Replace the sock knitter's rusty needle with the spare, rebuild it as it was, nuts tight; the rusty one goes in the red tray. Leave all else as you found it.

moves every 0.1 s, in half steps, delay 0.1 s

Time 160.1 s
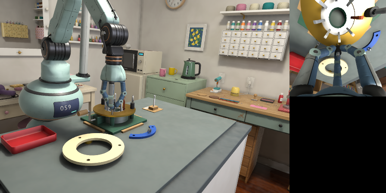C514 R473554433500600500588500452012t500486647i513507647m487505647e424440482

R505450503
R530458512
R559472520
R580490528
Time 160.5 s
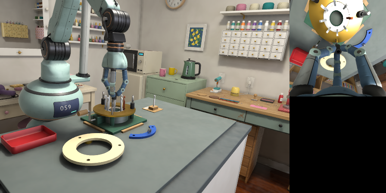C514 R475544434500600500588500452012t500487646i513508647m487504647e422437486

R593500532
R598510536
R596514535
R596520535
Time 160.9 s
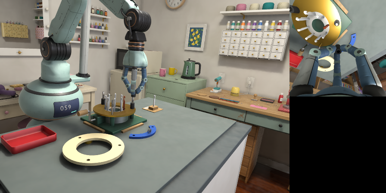C514 R494543440499600500588501452012t500487646i513508647m487504647e431443486

R594526534
R592532534
R591536533
R587544531
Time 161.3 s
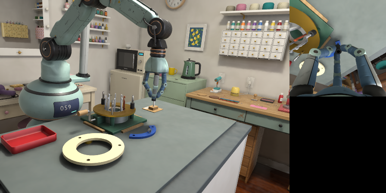C514 R514548448499600500588501452012t500487646i513508647m488504647e444454487

R581552529
R574564525
R562572522
R540570514
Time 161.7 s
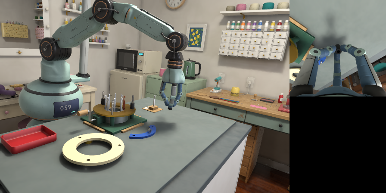C514 R532559454499600500588501452012t500487646i513508647m488505647e457470487

R521564507
R506546501
R500532500
R500520500
